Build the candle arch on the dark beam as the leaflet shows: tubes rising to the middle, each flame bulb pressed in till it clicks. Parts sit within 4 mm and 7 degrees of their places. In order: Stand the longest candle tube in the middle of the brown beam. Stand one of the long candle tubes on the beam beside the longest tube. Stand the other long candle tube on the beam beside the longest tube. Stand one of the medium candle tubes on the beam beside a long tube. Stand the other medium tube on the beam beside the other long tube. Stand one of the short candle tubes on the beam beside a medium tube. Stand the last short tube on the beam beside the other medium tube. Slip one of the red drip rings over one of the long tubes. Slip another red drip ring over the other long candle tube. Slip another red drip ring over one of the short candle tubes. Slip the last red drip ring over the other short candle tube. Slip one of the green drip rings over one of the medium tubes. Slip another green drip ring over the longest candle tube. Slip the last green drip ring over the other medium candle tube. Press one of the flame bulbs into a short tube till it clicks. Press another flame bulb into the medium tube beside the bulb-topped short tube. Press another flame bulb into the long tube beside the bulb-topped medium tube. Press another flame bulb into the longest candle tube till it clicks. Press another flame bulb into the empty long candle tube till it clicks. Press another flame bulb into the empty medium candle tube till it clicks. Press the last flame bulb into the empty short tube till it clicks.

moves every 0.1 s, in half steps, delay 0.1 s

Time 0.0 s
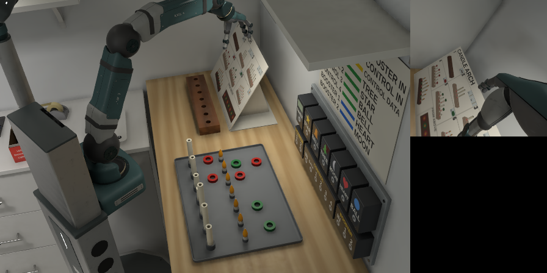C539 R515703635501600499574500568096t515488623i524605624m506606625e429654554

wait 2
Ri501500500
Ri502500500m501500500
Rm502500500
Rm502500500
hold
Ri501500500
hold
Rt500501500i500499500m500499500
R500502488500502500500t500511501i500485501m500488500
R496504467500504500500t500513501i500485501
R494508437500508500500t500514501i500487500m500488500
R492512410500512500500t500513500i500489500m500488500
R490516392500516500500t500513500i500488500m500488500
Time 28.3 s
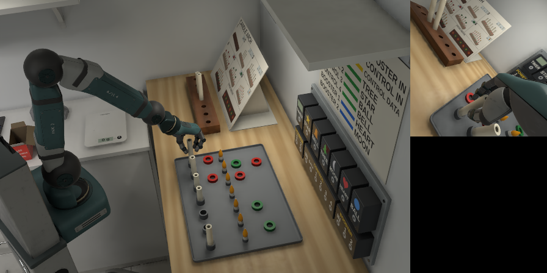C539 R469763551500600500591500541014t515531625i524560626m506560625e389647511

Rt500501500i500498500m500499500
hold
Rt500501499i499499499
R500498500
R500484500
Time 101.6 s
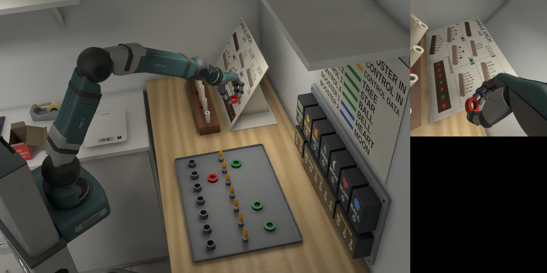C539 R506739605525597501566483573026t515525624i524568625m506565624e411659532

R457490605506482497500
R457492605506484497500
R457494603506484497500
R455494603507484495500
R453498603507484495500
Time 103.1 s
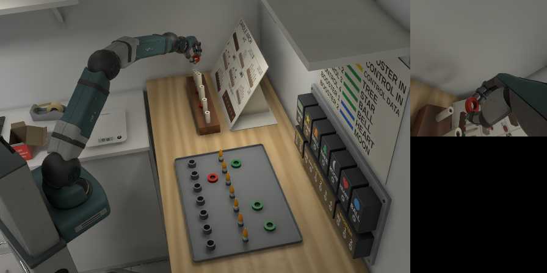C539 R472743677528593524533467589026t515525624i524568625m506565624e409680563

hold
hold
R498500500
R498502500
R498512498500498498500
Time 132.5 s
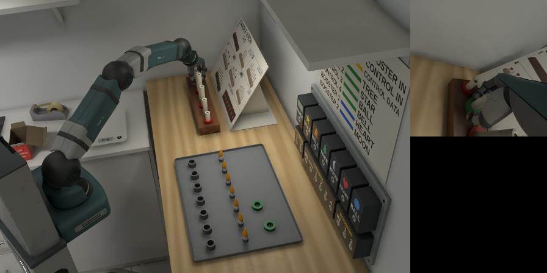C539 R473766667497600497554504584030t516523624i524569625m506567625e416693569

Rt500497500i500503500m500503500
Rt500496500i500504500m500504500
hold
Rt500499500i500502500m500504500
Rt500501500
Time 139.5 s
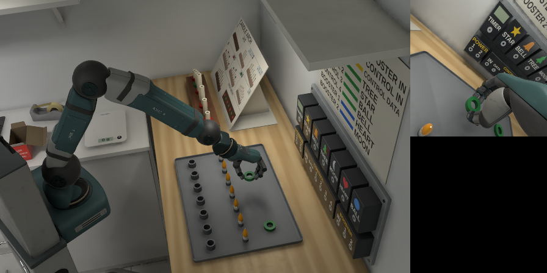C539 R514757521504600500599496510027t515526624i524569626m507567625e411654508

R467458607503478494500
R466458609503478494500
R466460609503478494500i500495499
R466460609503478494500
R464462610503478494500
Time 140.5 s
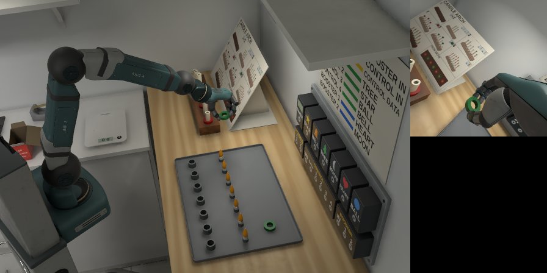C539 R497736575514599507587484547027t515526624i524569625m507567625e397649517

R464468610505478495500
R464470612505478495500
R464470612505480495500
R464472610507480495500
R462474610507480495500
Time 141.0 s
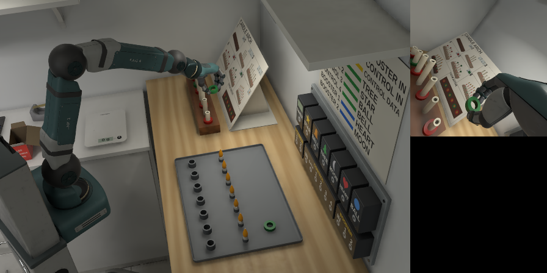C539 R489727603517598514575478562027t515526624i524569625m507567625e397651524

R462476610505480495500
R462480610504482497500
R464488608506484497500
R467498603506484497500
R475510575504488497500
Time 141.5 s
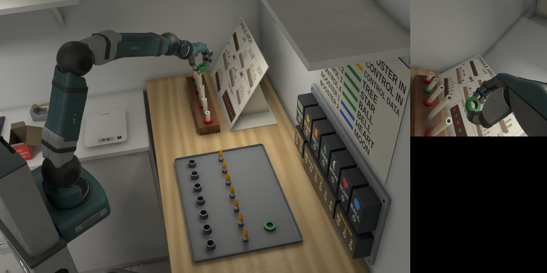C539 R479723634518596521562473574027t515526624i524569625m507567625e400655534

R482516546502492498500
R491512521
Rt500506499i499496499m499498499
hold
hold
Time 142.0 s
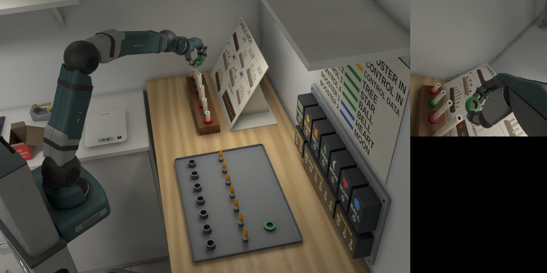C539 R477725640518596522559472575027t515525624i524569625m506567625e401657538

R498512498
R497526494502502500500
R497536492502502502500
R497538492
R499538494
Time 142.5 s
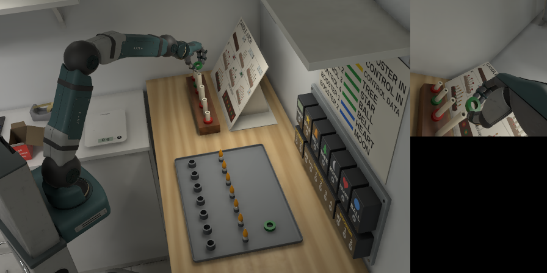C539 R476730639517596523560471575027t515525624i524569625m506567625e402657538

R499532496
R500520498
R502510500
R505504507
R509502511
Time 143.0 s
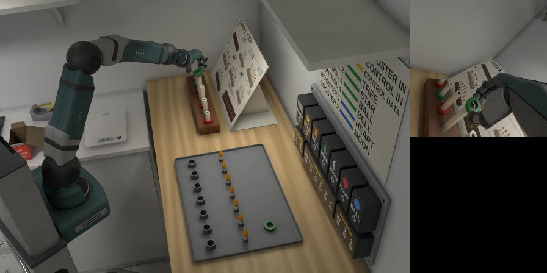C539 R477736639517596523560471575027t515525624i524569625m506567625e403658540

R507504509498500504500
R502506502495500505500
R500506500491500507500
R500506498491500507500
R500504500493500505500
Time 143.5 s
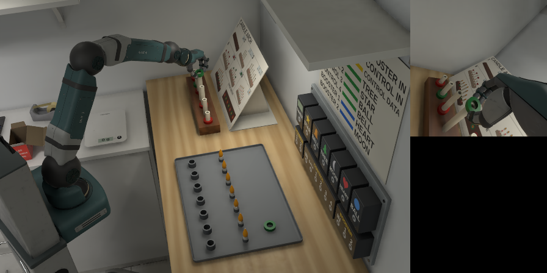C539 R477738640513598518561478576027t515525624i524569625m506567625e405660542

hold
hold
hold
R502500500498500502500
R502500500496500503500
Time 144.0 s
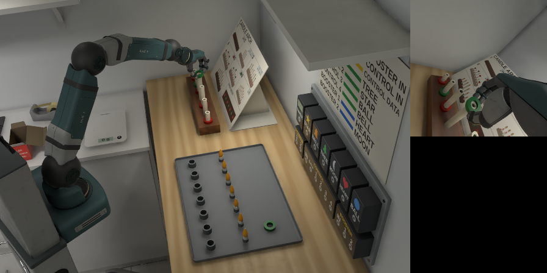C539 R477738639511598515562481576027t515525624i524569625m506567625e405661542

R502502500495500505500
R500502502495500505500
R500502502495500505500
R500502500493500505500
R502500500493500505500
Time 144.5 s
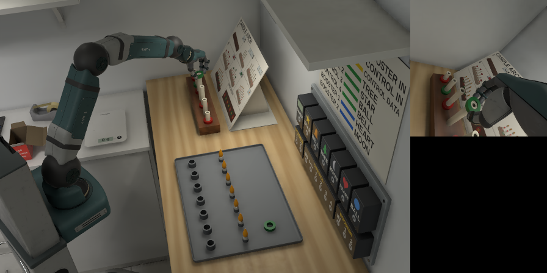C539 R477739640507599511563487577027t515525624i524569625m506567625e406662544

R502502500496500503500
R502502502496500503500
R502502502493500505500
R502502502493500505500
R500502500495500505500
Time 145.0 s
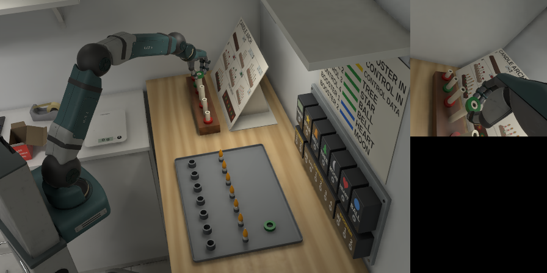C539 R478739640503600505563494577027t515525624i524569625m506567625e408664546

R500500500495500505500
R502500502493500505500
R502502502493500505500
R500504500495500505500
R500502500496500503500
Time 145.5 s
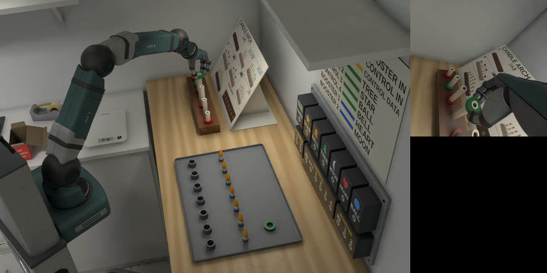C539 R477740640498600500564501577027t515525624i524569625m506567625e409666548

R502502502496500503500
R502504502493500505500
R502508500493500505500
R502528500496500503500
R500552502496500503500
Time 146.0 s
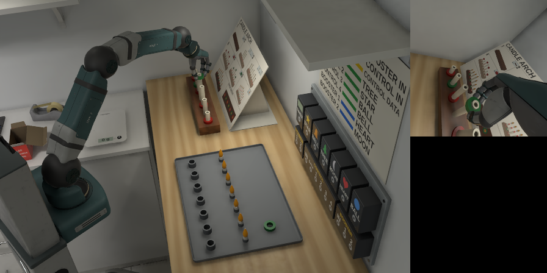C539 R478744640494600495563508577027t515525624i524569625m506567625e411669550

R500566502498500502500
R500568502
R500560500
R500548500t500505499i500497500m501499500
R500530500t500502500i500499500m500499500
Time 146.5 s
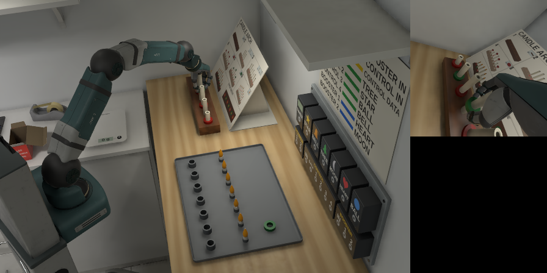C539 R478759640494600494563509577028t515525624i524569626m506567625e414673554

Rt500499500i500501500m500501500
Rt500497500i500503500m499503500
Rt500496500i500504500m500504500
hold
Rm500503500
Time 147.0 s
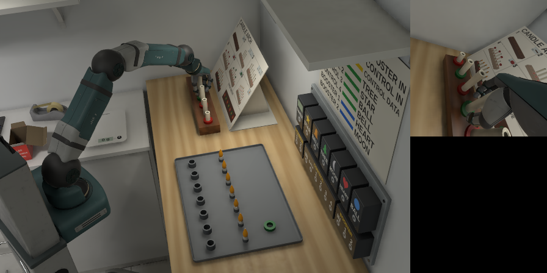C539 R478760640494600494563508577035t515521624i524573626m506571625e414674554

hold
R500496500t501497500i500503500m500504500
R500478500
R500456500m501503500
R500424498t500499500
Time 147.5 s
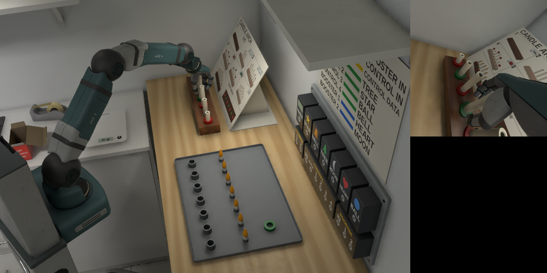C539 R478754640494600494563508577042t515518624i524576626m506575625e413672553

R500404498
R500408496
R503426492t500498500i500501500m500502500
R512444469500504500500
R519458442500510500500
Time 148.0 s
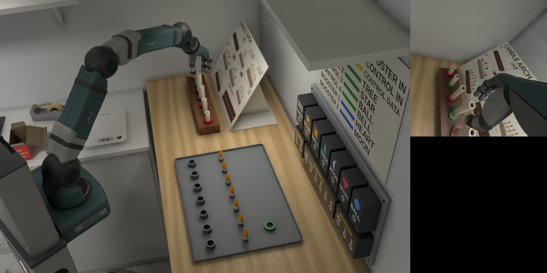C539 R479735638494600494564508576045t515517624i524577626m507577625e411667548

R527474415500514500500
R533486399500516500500
R538496392500518498500
R540502388500518498500
R540506388500518500500
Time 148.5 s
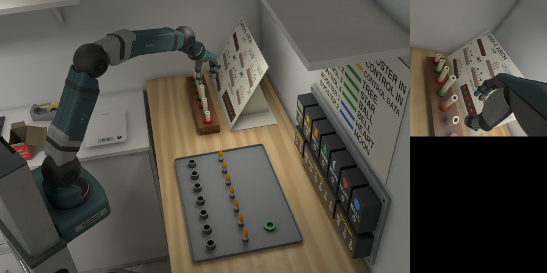C539 R487731612494600497575506566046t515516624i524577626m507578625e407657534

R540510388500520500500
R538512388500520498500
R538514388500520498500
R538516388500520500500
R540518388500522500500
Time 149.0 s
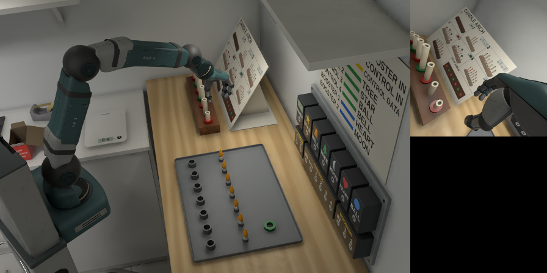C539 R497735582495600498587505550046t515516624i524577626m507578625e405653523

R540520386500522498500
R538518386500522498500
R538520388498522498500
R538522388498522498500
R538522386498522498500
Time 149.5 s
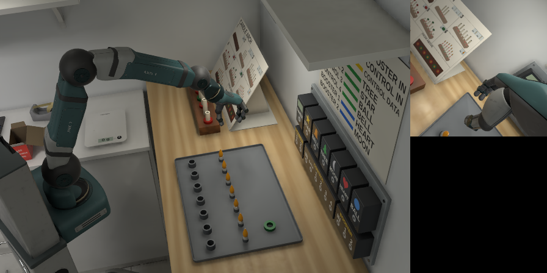C539 R506740556496600500594504533046t515516624i524577626m507578625e405652515

R538522386498522498500
R538522386500522498500
R538524388500522498500
R536526388498522498500
R536526388498522498500
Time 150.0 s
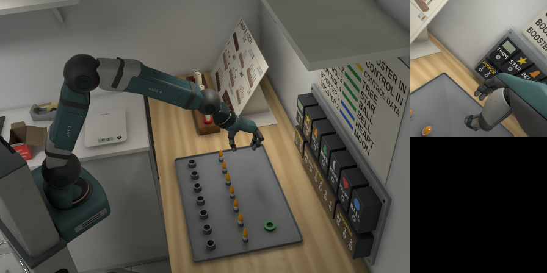C539 R515746528498600500599502513046t515516624i524577626m507578625e410653509

R536528388498522498500
R538528388498520498500
R536528388498520498500
R536530388498520498500
R534532391498520498500
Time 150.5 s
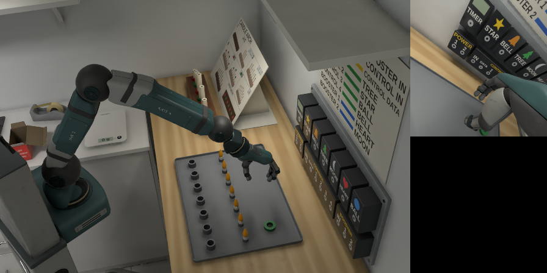C539 R525753500499600500600501494046t515516624i524577626m507578625e419658502

R533534399498518498500
R524534424498512498500
R514530451498508498500
R507518475
hold
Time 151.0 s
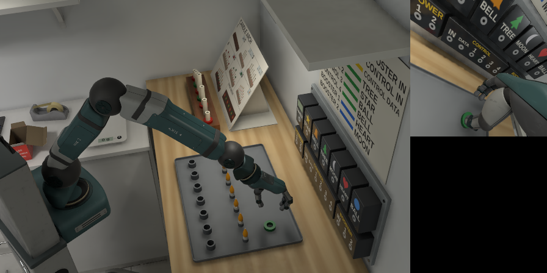C539 R530761483500600500599500484046t515516624i524577626m507578625e426663496

hold
hold
R494504485500502500500
R491508473500506500500
R491518473
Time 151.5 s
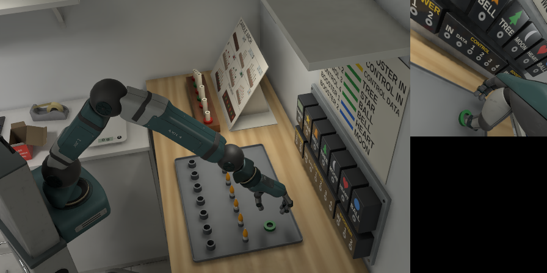C539 R529762480500600500598500482046t515516624i524577626m507578625e426663495

R494528481500504500500t500501500i500498500
R498542488t500505500i499496500m500498500
R499552494i500494500m500495500
R498552500t500506500i500494500m500489500
R500542500i500494500m500495500
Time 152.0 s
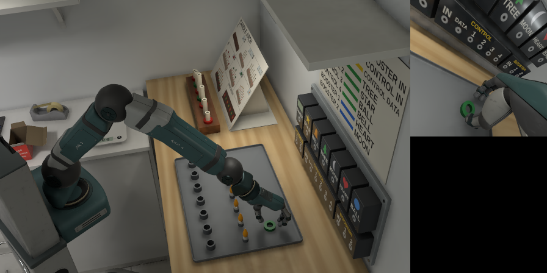C539 R529773478500600500598500481036t515521624i524571626m507572625e431667493

R500524500t500504500i500495500m500495500
Rt500504500m500497500
Rt500501500m500499500
Rt500505499i499496499m500498499
R500500500t500509498i499494498m500497498
R500486502t501510498
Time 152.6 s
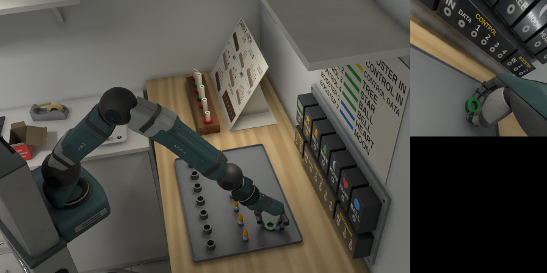C539 R529776478500600500598500481028t515524624i524568626m507567625e432668493

R497468506t501510498i499492498m499496499
R491452523500496502500
R484446544500492502500
R479446570500488504500
R473450589501484504500
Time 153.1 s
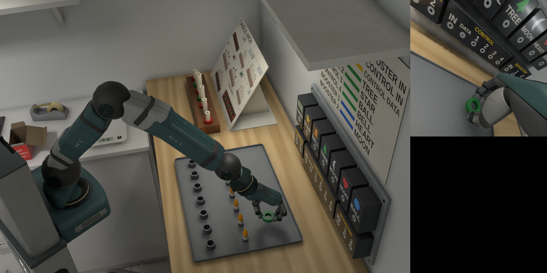C539 R526766484500600500599500484027t515524624i524567625m506565624e425662497

R470456599501482506500
R467460603501482506500
R467462605501480506500
R467466607501480508500
R467468607501478508500
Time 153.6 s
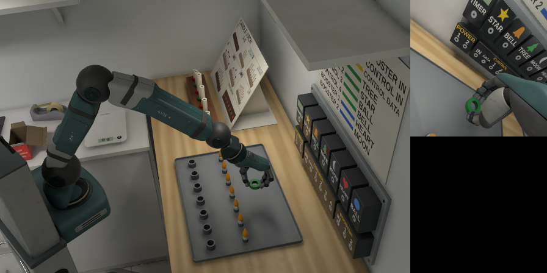C539 R517754512494600500600506503027t515524624i524567625m506565624e415655505

R468470609499478508500
R466470609499478508500
R466472611501478508500
R466472611499478506500
R466472611499478506500
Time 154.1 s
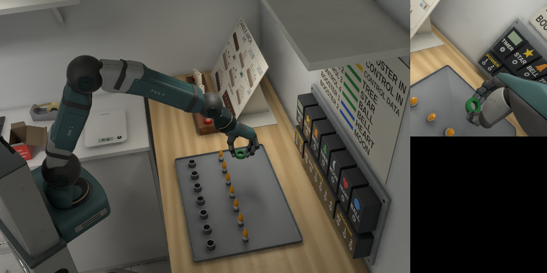C539 R509747536489599497597512521027t515524624i524567625m506565624e409653512

R466474611499478508500
R466476611499478508500
R464476612499478508500
R464476612499478506500
R464480612497478506500
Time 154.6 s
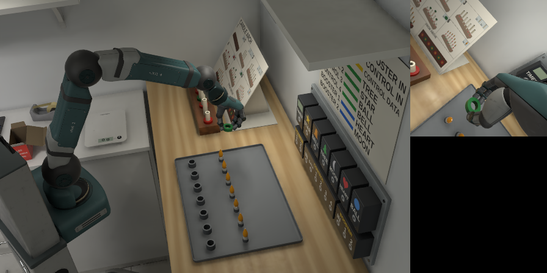C539 R500740563484598493590518540027t515524624i524567625m506565624e408654520

R464482612497478508500
R464482612497478506500
R462484612497480506500
R462486612497480506500
R464490612497480506500
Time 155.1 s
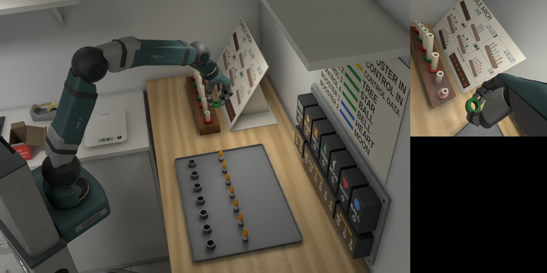C539 R491735591480597486579524556027t515524624i524567625m506565624e411658531

R465498606498480504500
R466504599498482504500
R473512573500488502500
R482518544500494500500
R492514519
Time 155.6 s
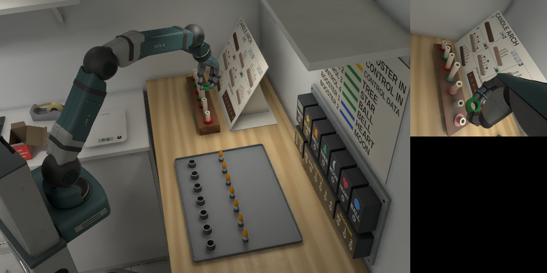C539 R483737615480596481569528567027t515524624i524567625m506565624e413665542

hold
R498502502500500500500
hold
R500502500
R500520500
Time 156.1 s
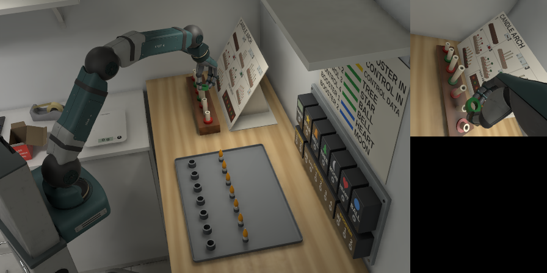C539 R483738616480596481569528567027t515524624i524567625m506565624e414665542

R500540500498500502500
R500550500
R502546500
R500530498
R500514498
